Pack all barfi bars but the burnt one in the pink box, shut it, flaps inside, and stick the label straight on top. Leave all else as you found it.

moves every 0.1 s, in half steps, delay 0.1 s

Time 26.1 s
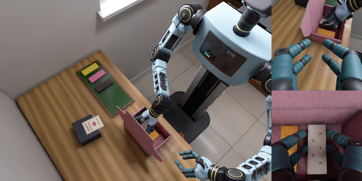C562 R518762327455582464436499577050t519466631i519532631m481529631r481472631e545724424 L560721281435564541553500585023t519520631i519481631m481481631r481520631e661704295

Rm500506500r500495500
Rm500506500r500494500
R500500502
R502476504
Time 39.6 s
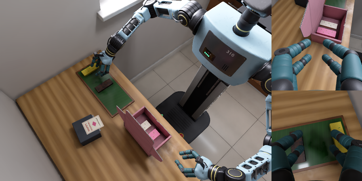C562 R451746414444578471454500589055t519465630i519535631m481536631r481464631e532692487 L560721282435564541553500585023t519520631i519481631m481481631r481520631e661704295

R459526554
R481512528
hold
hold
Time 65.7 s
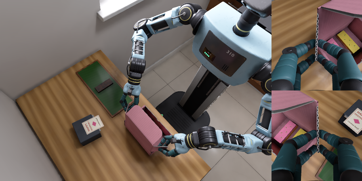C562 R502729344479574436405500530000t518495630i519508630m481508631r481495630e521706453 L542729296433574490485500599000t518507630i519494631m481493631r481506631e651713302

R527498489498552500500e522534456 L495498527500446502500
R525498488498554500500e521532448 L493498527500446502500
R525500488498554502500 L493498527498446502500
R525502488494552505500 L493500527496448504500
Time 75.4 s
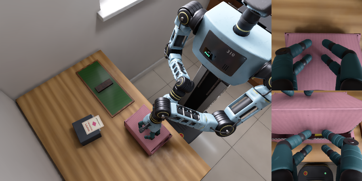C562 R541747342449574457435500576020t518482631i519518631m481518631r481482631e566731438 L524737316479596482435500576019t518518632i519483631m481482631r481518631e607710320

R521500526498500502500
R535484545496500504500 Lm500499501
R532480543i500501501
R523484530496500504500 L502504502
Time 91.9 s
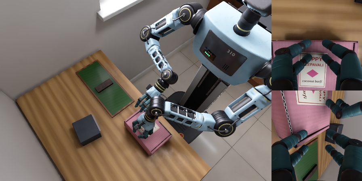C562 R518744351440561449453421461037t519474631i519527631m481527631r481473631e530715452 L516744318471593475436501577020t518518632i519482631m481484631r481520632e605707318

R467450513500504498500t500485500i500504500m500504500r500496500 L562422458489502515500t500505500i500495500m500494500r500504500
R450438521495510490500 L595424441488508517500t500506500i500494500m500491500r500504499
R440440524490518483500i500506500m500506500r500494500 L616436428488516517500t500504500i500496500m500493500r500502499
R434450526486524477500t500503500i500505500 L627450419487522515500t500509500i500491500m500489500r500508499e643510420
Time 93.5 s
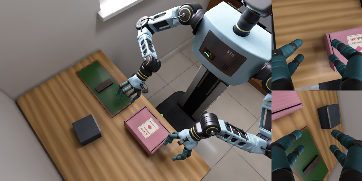C562 R497729360445569453428432485058t519463631i519537631m481537631r481463631e523706460 L552726293449581472453500588057t518537632i519464631m481463631r481536631e651706295

hold
hold
hold
hold
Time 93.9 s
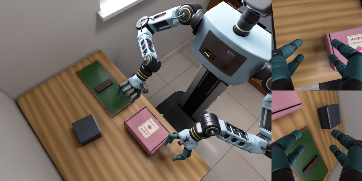C562 R497729360445569453428432485058t519463631i519537631m481537631r481463631e523706460 L552726293449581472453501588057t518537632i519464631m481463631r481536631e651706295

hold
hold
hold
hold
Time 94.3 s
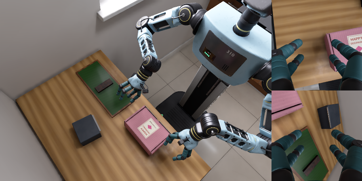C562 R497729360445569453428432485058t519463631i519537631m481537631r481463631e523706460 L552726293449581472453501588057t518537632i519464631m481463631r481536631e651706295

done
